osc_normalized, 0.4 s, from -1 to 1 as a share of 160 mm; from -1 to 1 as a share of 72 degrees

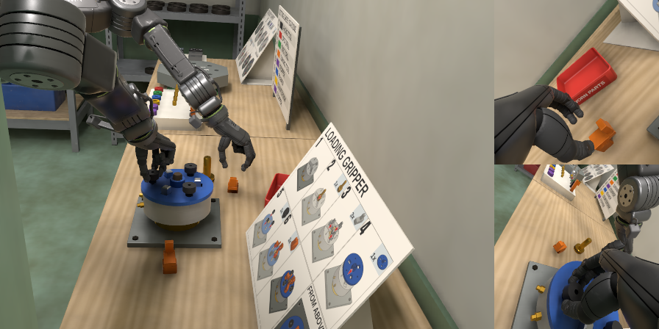R 440 3 980, 0 0 -100, 47 88 0, 21, tips 13 23 104, 20 56 105, 5 57 105, -8 33 51, -17 33 46. L 624 157 933, 1 2 -100, -99 15 0, 32, tips 13 -17 104, 20 -62 105, 5 -61 105, -8 -34 56, -18 -32 50. Base. Camera 538 -916 1447, 10 90 -43, 99 -7 7

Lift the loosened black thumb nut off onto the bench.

[0.008, 0.011, 0.001, -0.004, -0.002, 0.238, 0.86, 0.000, 0.000, 0.000, 0.000, 0.000, 0.000, 0.000, 0.000, 0.000, 0.001, 0.005, -0.011, -0.001, 0.007, -0.010, -0.002, 0.004, 0.000, 0.000, 0.000, 0.000, 0.20, 0.000, 0.000, 0.000, 0.000, 0.000, 0.000, 0.000, 0.000, 0.000, 0.000, 0.000, 0.000, 0.000, 0.000, 0.000, 0.000, 0.000, 0.000]
